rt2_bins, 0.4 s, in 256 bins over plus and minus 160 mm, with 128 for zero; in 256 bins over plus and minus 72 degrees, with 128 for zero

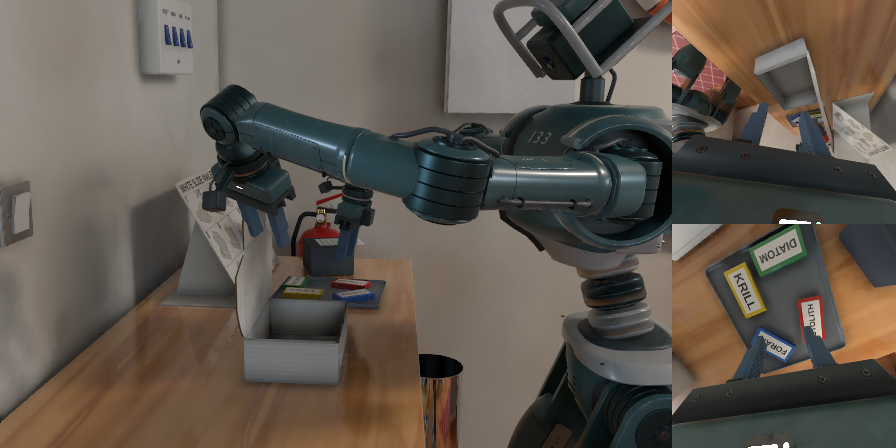R 436 -394 98, 18 -4 -98, -29 -96 -1, 52. L 531 171 259, -16 -51 -85, 81 -56 19, 44. Base. Camera 387 1220 480, 4 -98 -19, -100 -5 1

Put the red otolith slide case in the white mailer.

0 120 96 126 128 126 124 134 164 98 153 113 152 171 154 128 128 128
